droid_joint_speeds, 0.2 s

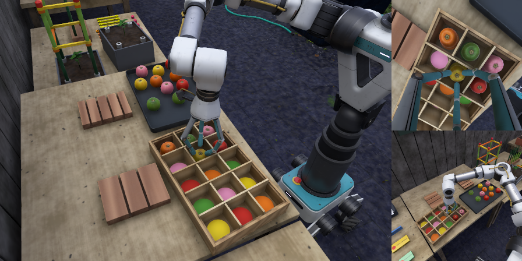R joints 119 37 -114 91 -78 76 53, 602 -129 68, 8 0 -100, -100 4 -8, 32, tips 0 -22 200, 19 11 200, -19 11 200. Torso joints 239. Base. Camera 927 349 736, -38 -59 -71, -84 54 1

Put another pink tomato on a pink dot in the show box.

[0.09, 0.29, 0.05, 0.10, 0.02, 0.12, -0.52, 0.71, 0.000, -0.030, 0.000, 0.030, 0.018, 0.000, -0.030, 0.018, 0.000, 0.000, 0.000, 0.000, 0.00]
